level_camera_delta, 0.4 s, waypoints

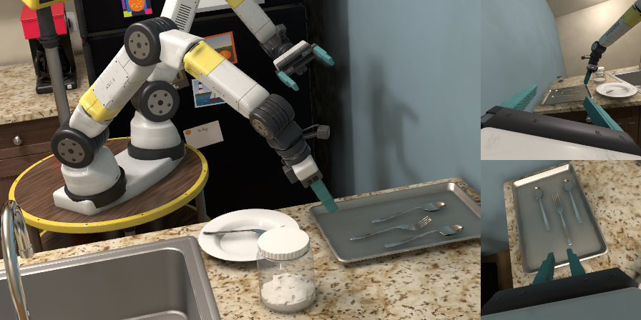R 122 883 1627, 44 89 7, 14 1 -99, 30. L 130 735 2113, 35 7 -94, -86 43 -28, 110. Camera 976, -4 42 91, 100 9 0

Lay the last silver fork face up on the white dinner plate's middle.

R601528492500493494503 L500500500500500500500
